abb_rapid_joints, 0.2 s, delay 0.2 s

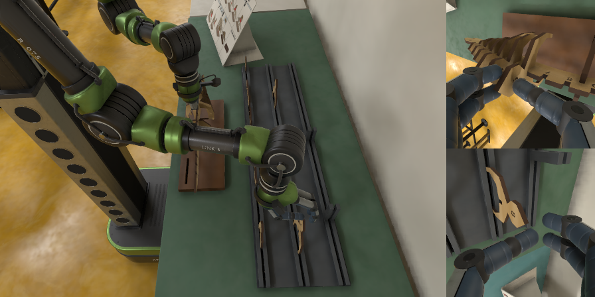R joints 15 14 79 -13 -100 -16, 586 -383 152, 50 -15 -85, 87 10 49, 5, tips 0 9 136, 12 31 147, -12 31 146. L joints -49 -1 106 5 -99 141, 324 -4 205, 0 53 -85, 1 -85 -53, 11, tips 0 0 141, 12 -27 147, -12 -27 147. Torso joints 817. Base. Camera 451 -653 810, -6 59 -80, 100 0 -7
T_ROB_R: MoveAbsJ [14.9,13.6,79.3,-12.8,-99.7,-16.3], vmax, fine, tool0;
T_ROB_R: g_MoveTo 5.1;
T_ROB_R: Set_thumb [0.0,8.6,136.1];
T_ROB_R: Set_index [11.5,30.8,147.0];
T_ROB_R: Set_middle [-11.5,30.8,146.3];
T_ROB_L: MoveAbsJ [-49.5,-1.1,106.4,4.9,-98.6,141.2], vmax, fine, tool0;
T_ROB_L: g_MoveTo 10.7;
T_ROB_L: Set_thumb [0.0,0.4,141.3];
T_ROB_L: Set_index [11.5,-27.5,146.7];
T_ROB_L: Set_middle [-11.5,-27.3,146.6];
Set_torso [816.8];
Set_base [0.0,0.0,0.0];

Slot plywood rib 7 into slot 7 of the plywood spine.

T_ROB_R: MoveAbsJ [14.9,13.7,79.2,-12.8,-99.7,-16.3], vmax, fine, tool0;
T_ROB_R: g_MoveTo 4.9;
T_ROB_R: Set_thumb [0.0,8.7,135.7];
T_ROB_R: Set_index [11.5,30.9,146.9];
T_ROB_R: Set_middle [-11.5,30.9,146.2];
T_ROB_L: MoveAbsJ [-48.5,3.2,108.7,6.7,-106.5,130.3], vmax, fine, tool0;
T_ROB_L: g_MoveTo 10.9;
T_ROB_L: Set_thumb [0.0,0.2,141.2];
T_ROB_L: Set_index [11.5,-27.8,147.0];
T_ROB_L: Set_middle [-11.5,-27.7,147.2];
Set_base [0.0,-0.1,0.0];
